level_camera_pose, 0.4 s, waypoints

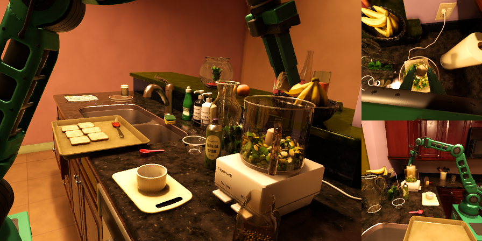R 257 60 619, 44 89 9, 21 0 -98, 38. Camera 394, 1 27 96, 100 -4 0
R564515405544589509521500402038

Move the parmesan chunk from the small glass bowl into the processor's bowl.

R570535406544589509521500402034
